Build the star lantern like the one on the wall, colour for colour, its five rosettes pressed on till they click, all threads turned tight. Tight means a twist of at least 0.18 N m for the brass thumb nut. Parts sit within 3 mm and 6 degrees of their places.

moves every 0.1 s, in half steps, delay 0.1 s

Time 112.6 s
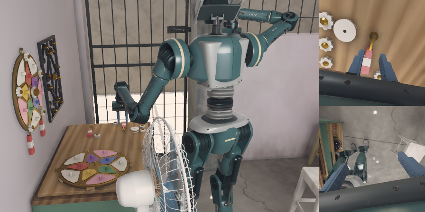C520 R604577697500600500590499544110e673534672 L443675659499600498400499490034e473634592

hold
L500500500
hold
L500502500
L500512500499502498500
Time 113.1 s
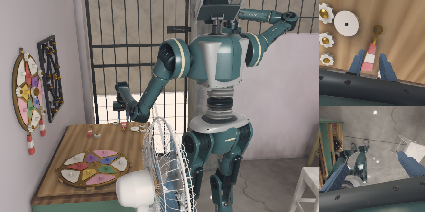C520 R604577697500600500590499544110e673534672 L444676662499600499400499491034e473634594

L502524499497504500500
L500530500
L500528500
L500520500
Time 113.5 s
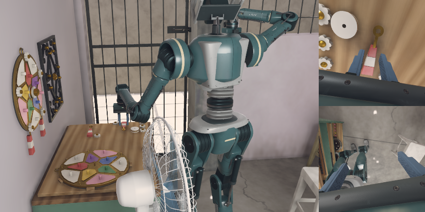C520 R604577697500600500590500544110e673534672 L444679662499600498400499493034e474635594

L502510499
L500504500
hold
L500500500
